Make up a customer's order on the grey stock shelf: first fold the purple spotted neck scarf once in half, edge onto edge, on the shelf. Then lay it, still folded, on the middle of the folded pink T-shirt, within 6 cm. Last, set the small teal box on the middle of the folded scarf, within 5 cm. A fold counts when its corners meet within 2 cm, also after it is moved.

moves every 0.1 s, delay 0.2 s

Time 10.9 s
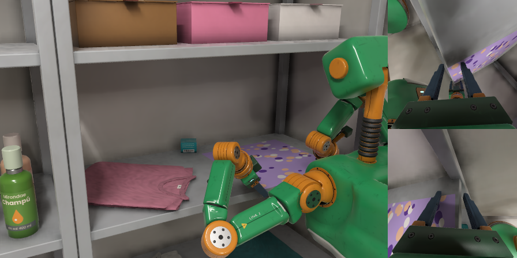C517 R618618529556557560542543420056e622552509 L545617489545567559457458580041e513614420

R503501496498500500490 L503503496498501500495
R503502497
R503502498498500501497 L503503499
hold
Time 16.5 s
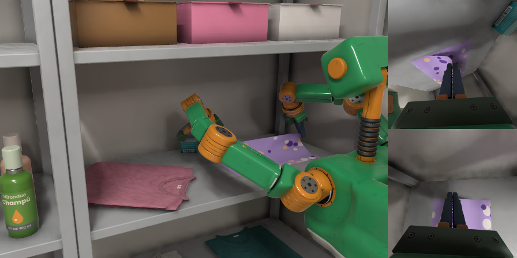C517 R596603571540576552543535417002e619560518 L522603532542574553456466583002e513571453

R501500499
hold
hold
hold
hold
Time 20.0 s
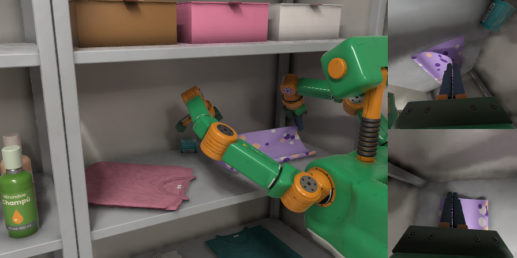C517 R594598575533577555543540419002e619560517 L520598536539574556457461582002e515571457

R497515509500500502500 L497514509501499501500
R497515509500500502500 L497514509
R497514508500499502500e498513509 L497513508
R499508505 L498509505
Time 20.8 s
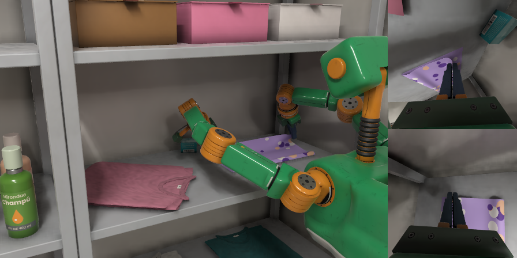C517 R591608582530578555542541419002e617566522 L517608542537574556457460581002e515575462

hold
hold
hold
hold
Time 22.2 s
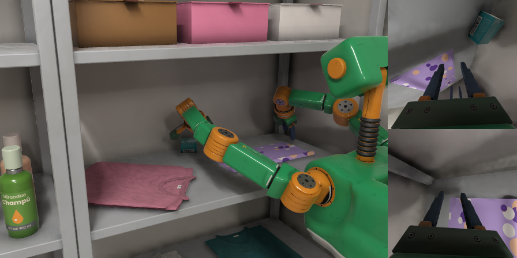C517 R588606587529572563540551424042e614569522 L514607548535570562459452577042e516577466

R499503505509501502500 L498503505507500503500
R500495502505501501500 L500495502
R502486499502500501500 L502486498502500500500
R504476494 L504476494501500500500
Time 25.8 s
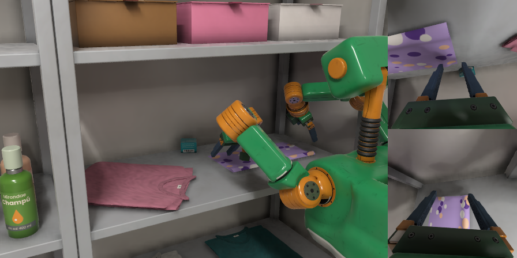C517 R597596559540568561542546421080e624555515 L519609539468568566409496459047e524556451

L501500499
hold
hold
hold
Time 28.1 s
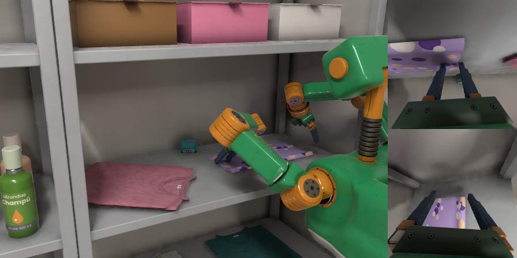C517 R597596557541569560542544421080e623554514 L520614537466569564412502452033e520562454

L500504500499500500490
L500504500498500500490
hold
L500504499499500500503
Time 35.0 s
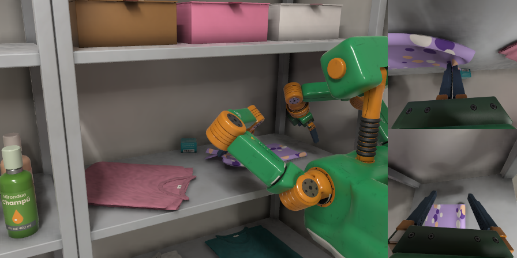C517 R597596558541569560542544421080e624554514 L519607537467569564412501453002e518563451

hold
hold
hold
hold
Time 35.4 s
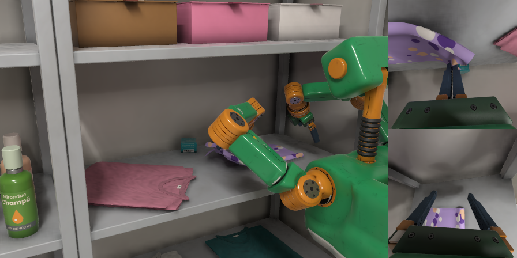C517 R597596557541569560542544421080e624554514 L518602536466568565412500453002e519561450

L502499499
hold
hold
hold
hold
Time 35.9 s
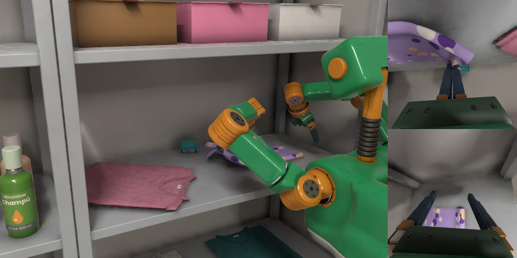C517 R597596557541569560542544421080e624554514 L518602536466568565412500453002e519561450

L501500499
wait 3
L499499499
L492492495
L483484490
L479481488501500500500
L478481488501500501500
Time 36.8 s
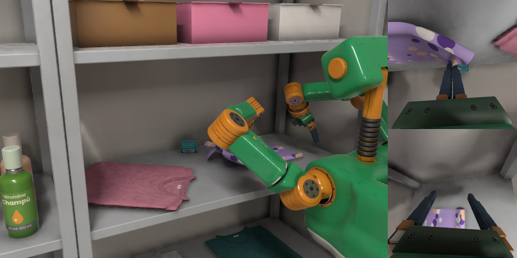C517 R597596558541569560542544421080e624554514 L517601536466568565412500453002e519562449

L477483488501500501500
L475486487501499501500
L472491484501497501500
L469495482501496501500
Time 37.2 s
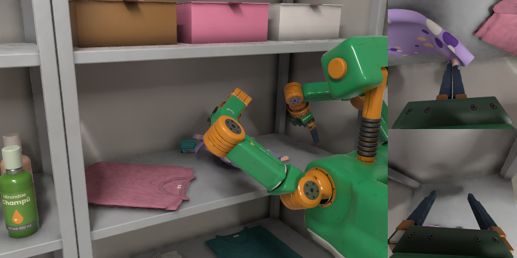C517 R597596557541569560542544421080e624554514 L507593530466567566411501454002e516564442

L466497480501496502500
L465499479501496502500
L465500480501495501500
L465499480501495501500
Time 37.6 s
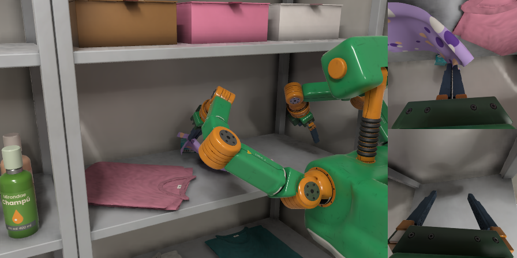C517 R597596557541569560542544421080e624554514 L493590522463566565413500450002e513569435

L465499480501495502500
L465499479501495502500e495513494
L464499479500495501500
L464500479500495501500
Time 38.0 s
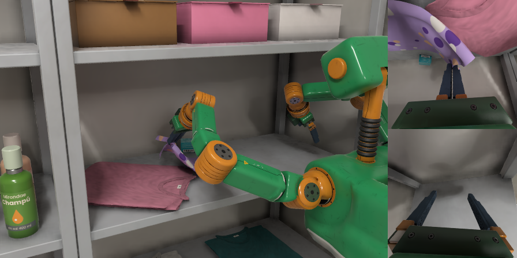C517 R597596557541569560542544421080e624554514 L478590513459565564416501445002e511574430

L464500479501495502500
L465499479501495502500
L466499480501495501500
L468499480501495501500
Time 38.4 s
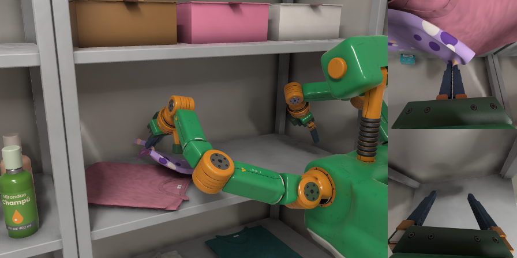C517 R597596557541569560542544421080e624554514 L462591504455564562420501441002e510578427

L469500481500494502500
L470500481500494502500
L470500481500494502500
L471500480500494502500
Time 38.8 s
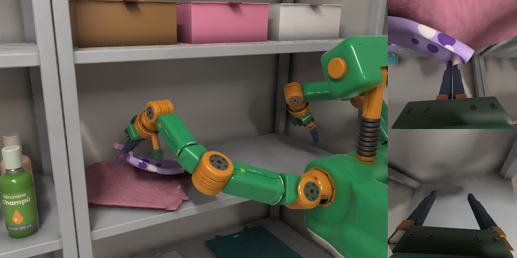C517 R597596557541569560542544421080e624554514 L448591495451563560423501436002e510579428

L471500480500494501500
L473500482500495501500
L483499489
L494499497500498501500
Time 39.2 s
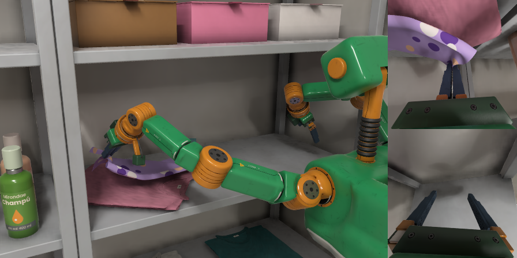C517 R597596557541569560542544421080e624554514 L435592486446562557428501431002e510577433

L500498500
L502499499500499501500
L502499499500499501500
hold
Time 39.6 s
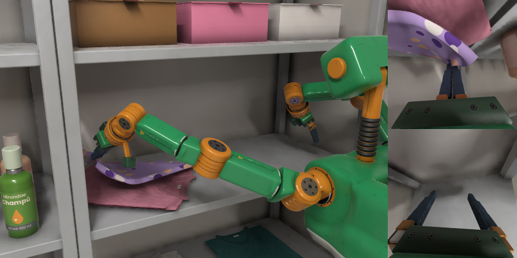C517 R597596557541569560542544421080e624554514 L430592483444562555430501429002e510575440

hold
hold
hold
L504500499
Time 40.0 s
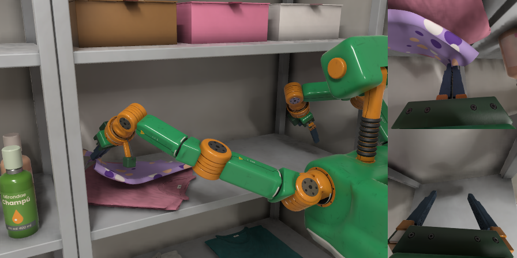C517 R597596557541569560542544421080e624554514 L430592483443562555430500428002e510575439

hold
L504499499
hold
hold
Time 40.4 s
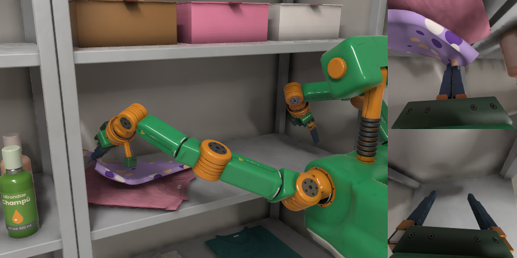C517 R597596557541569560542544421080e624554514 L431592483443562555430500428002e510575437

hold
hold
L496507495501498500500
L491514491501497501500
L491516490501497501500
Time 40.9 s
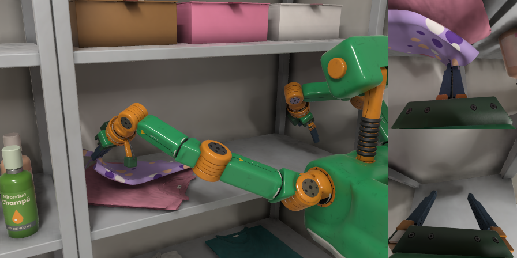C517 R597596557541569560542544421080e624554514 L430592483443562555431500428002e510575437

L495516491
L501514491
L505512491499501500500
L507512491499502499500
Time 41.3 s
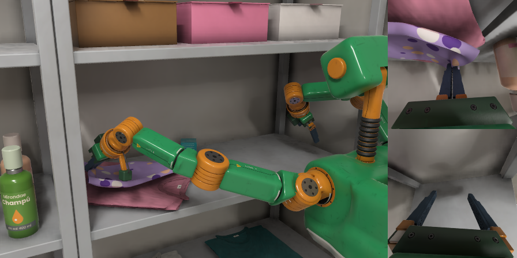C517 R597596557541569560542544421080e624554514 L426599479441561553433500426002e509579434

L507513492499502499500
L506513492499502499500
L506512492498502499500
L505507495
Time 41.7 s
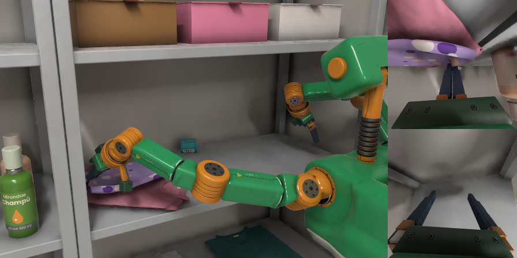C517 R597596557541569560542544421080e624554514 L428605475443562554431500427002e509584428

L504502498
hold
hold
hold
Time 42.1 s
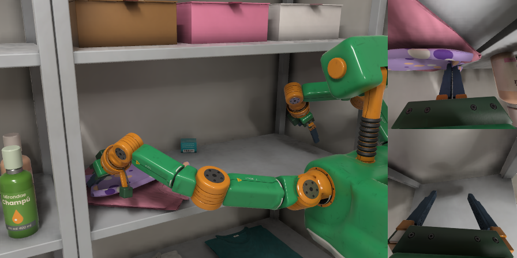C517 R597596557541569560542544421080e624554514 L429607474444563554430500428002e509586425

L501499499500500500509
L501499498500500500519
L501498498
L501498498501500500511
hold
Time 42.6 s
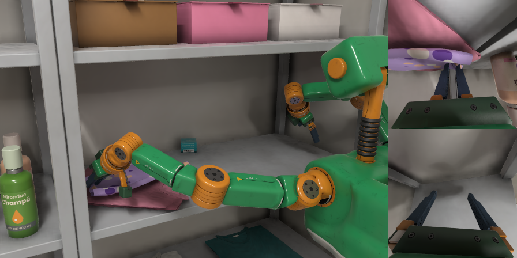C517 R597596557541569560542544421080e624554514 L429607474444563554430500428021e509586426

L502497499500500500505
L503491499
L504485500500501500505
L506481502
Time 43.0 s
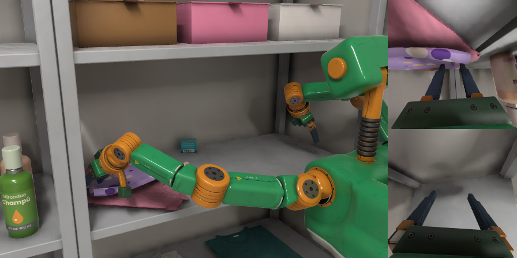C517 R597596557541569560542544421080e624554514 L429607473445563554430500428037e509585426

L508479503500501501508
L514479504500502501500
L522480506499503500510
L531483509499504499500
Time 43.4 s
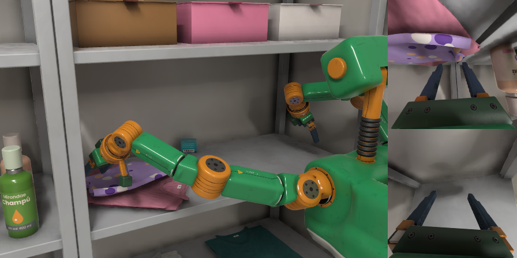C517 R597596557541569560542544421080e624554514 L430599474445563555429500429050e509581429

L538485511500505499510
L541486512500506500500
L542486512500506500510
L542486512499506499500
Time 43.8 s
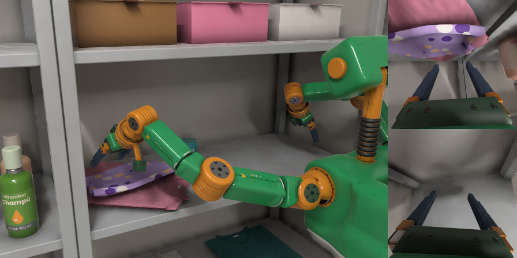C517 R597596557541569560542544421080e624554514 L441591478448564557426500433070e510582424

L540487511499506499500
L526492507
hold
hold
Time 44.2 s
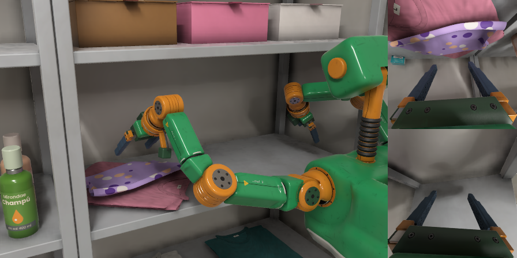C517 R597596557541569560542544421080e624554514 L458585484452564560421499438080e511583421

L501500499500501499500
hold
hold
hold
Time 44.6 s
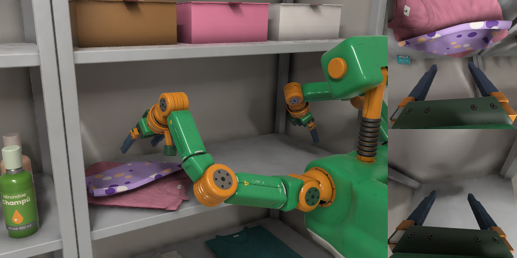C517 R597596557541569560542544421080e624554514 L460585484454565561420500440080e511583421

hold
L501501498
L500502496501499500500
L499502494501498499500
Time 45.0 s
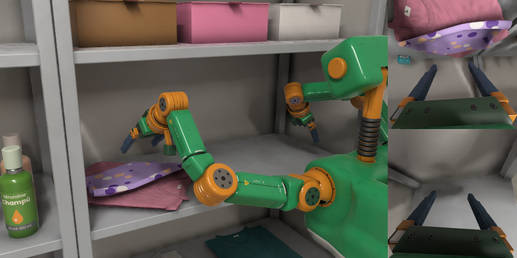C517 R597596557541569560542544421080e624554514 L460585484454565561420500440080e511583421

L498504493501498498500
L497506492501498498500
L497507492502498498500
L498509493502499497500e501506495
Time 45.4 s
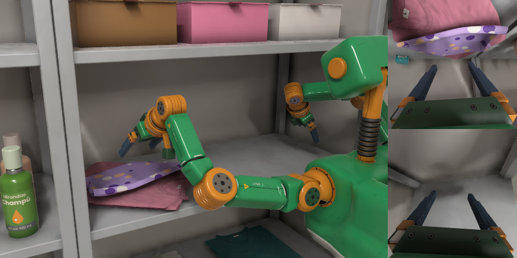C517 R597596557541569560542544421080e624554514 L459586482454565561422503438080e511584420

L499510495502499497500e501506495
L500511497502499496500e500507497
L502513500502500496500e498509498
L503514504503502496500
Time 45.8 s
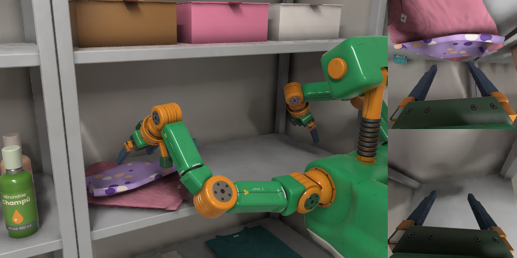C517 R597596557541569560542544421080e624554514 L457591479455564562423508437080e511588418

L505512509503503496500
L507511513502504496500e499506504
Re499499501 L510509517501505497500e497506507
L513507520501506498500
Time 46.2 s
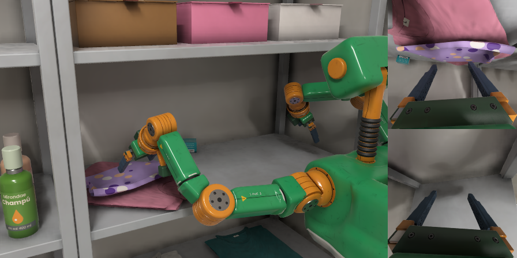C517 R597596557541569560542544421080e624554514 L458597482462564566422515440080e510593419

Re498502500 L515503523501507499500e496505512
Re498503500 L516500524501508500500e496502513
L516496524501508501500e496500514
Re499499501 L517494523500508503500e497497513
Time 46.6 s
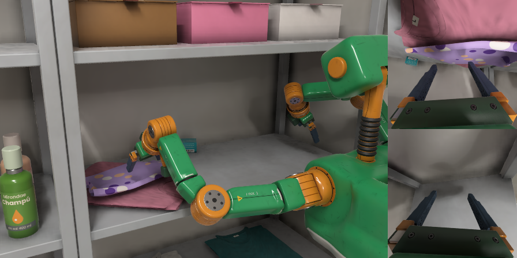C517 R597596557541569560542544421080e624554514 L462599491470564570417519447080e509595423

Re499501501 L517492522499508504500e497494512
Re499503501 L516490520499507505500e498493512
L514488517499506505500e500492511
L513488514499505505500e500491508
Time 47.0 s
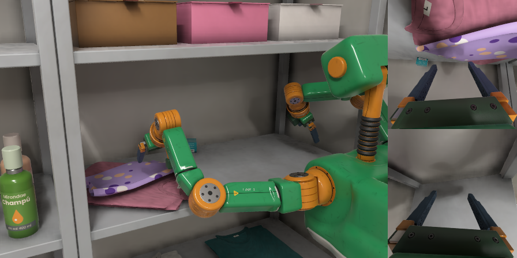C517 R597596557541569560542544421080e624554514 L469597502475564573411514457080e507594428

L512488511499505505500e500491508
L510489509499504505500e500491507
L508490507500503505500e501492503
L507492505500502504500e501492501
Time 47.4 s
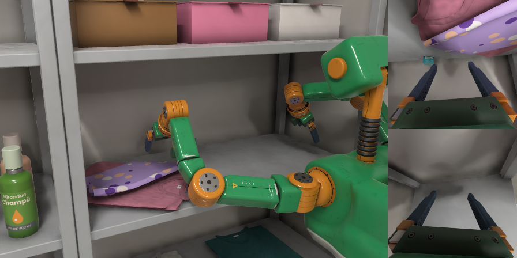C517 R597596557541569560542544421080e624555514 L473592508476564573407507464080e507590432

L505493503499501503500
L504495502499501503500
hold
hold
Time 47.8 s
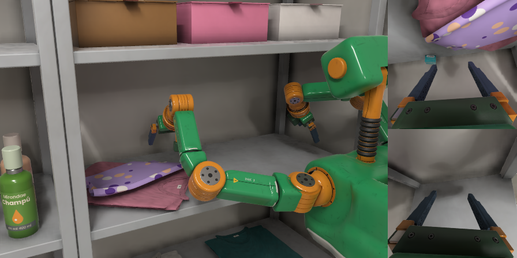C517 R597596557541569560542544421080e624555514 L475589510474563573406501466080e507586434

L502499499
hold
L503500503
L508503518
L514506532
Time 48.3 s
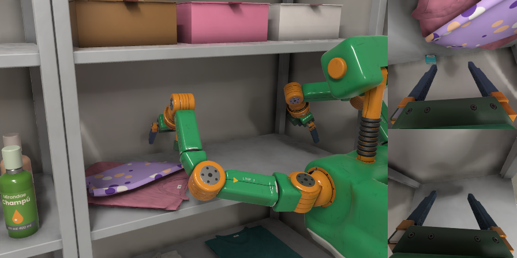C517 R597596557541569560542544421080e624555514 L475589511474563573406500466080e507586434

L516507538
L517507538
L517507537
L517507537
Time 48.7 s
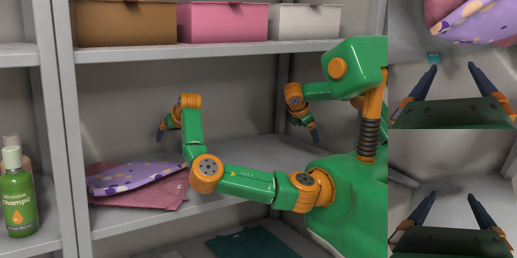C517 R597596558541569560542544421080e624555514 L480591524474563573406500466080e507585441

L516507538e507496527
L516507538501500500500
L516507538
L515507534
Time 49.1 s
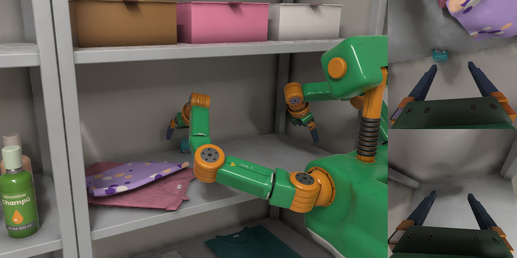C517 R597596557541569560542544421080e624555514 L486595541474563573406500466080e509584453

L510503520501500500500
hold
hold
hold
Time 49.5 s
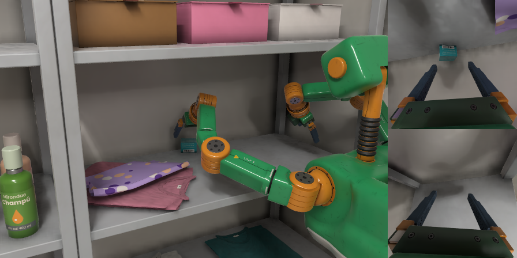C517 R597596558541569560542544421080e624554514 L490597553474563573406500466080e513583464

hold
hold
L501500500
L500500500
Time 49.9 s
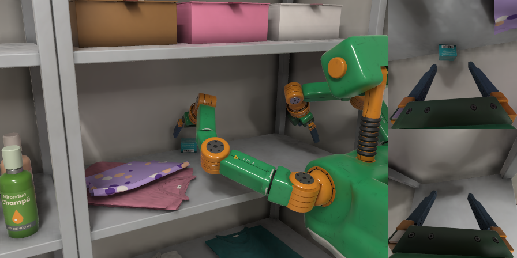C517 R597596557541569560542544421080e624554514 L490597553474563573406500466080e513583464

hold
hold
L502501501501501500500
L502506510501505500500
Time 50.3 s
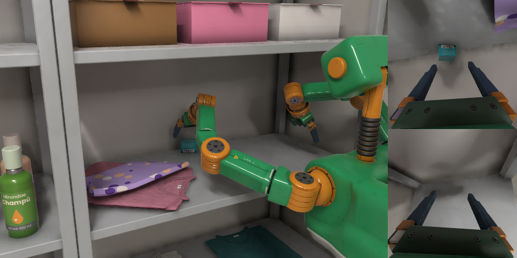C517 R597596557541569560542544421080e624554514 L490597553474563573406500466080e513583464

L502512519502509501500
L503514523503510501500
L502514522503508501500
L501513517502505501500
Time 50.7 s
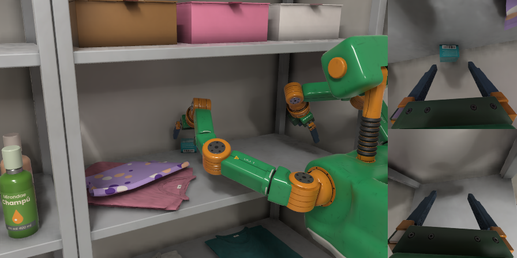C517 R597596557541569560542544421080e624554514 L490601559480561576403500475080e514584467

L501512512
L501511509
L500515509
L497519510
